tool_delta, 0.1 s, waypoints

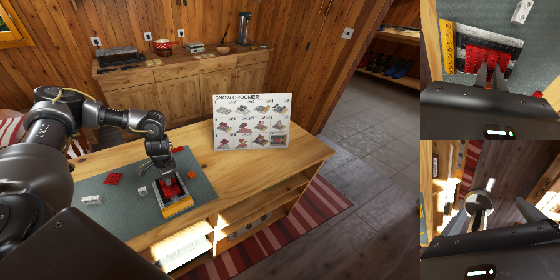R 462 308 135, 0 100 0, 88 0 -47, 110. L -179 616 428, 0 100 0, -49 0 87, 14. Base. Head 28 42. Camera 689, 0 67 74, 100 0 0

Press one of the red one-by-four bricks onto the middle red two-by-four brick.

R500500501 L500500510500500500492 B500500500 E499500
